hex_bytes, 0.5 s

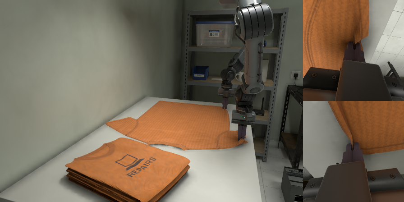R 479 444 1506, 0 100 0, -95 0 33, 4. L 407 444 1008, 1 100 0, 94 -1 -33, 4. Base. Camera 459, 0 26 97, 100 -1 0

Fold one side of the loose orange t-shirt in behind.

8018047C98357FF81BFFF7FE80179B7E88047E5EFB800800800
